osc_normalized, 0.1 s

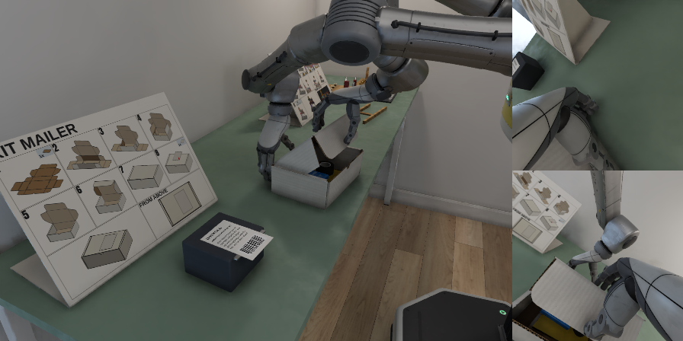R 527 54 936, 22 -6 -97, 94 -25 23, 68, tips 12 8 134, 25 92 135, 6 92 135, -11 93 131. L 666 44 824, -27 -38 -88, -36 -81 46, 98, tips 9 6 134, 25 -108 135, 6 -108 135, -11 -109 132. Base. Camera 405 978 1282, 30 -84 -45, -94 -33 0

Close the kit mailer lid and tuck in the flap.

[0.002, -0.003, -0.054, -0.009, -0.033, -0.001, -0.28, 0.000, 0.000, 0.000, 0.000, 0.000, 0.000, 0.000, 0.000, 0.000, 0.000, 0.000, 0.000, 0.000, 0.000, 0.000, 0.000, 0.000, 0.000, -0.89, 0.000, 0.000, 0.000, 0.000, 0.000, 0.000, 0.000, 0.000, 0.000, 0.000, 0.000, 0.000, 0.000, 0.000, 0.000]
